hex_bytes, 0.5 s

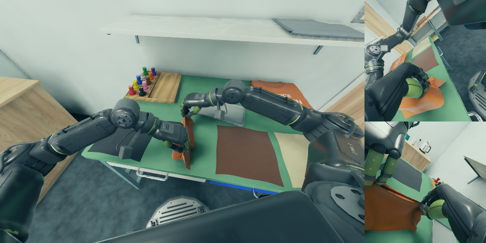R 21 405 376, -26 96 11, -90 -28 33, 0, tips 19 47 122, 20 60 126, 3 50 124, -13 48 122, -28 50 109. L -8 405 207, 20 98 1, -98 20 4, 0, tips 20 -50 121, 23 -63 125, 7 -51 126, -12 -51 122, -28 -53 109. Base. Head -12 50. Camera 500, 0 77 64, 100 0 0

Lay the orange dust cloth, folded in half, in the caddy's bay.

81384E6CF6207D7914FFF8008008008008008008008008008008008008008008007F67D16D59667E273CFFF800800800800800800800800800800800800800800800800800800800800
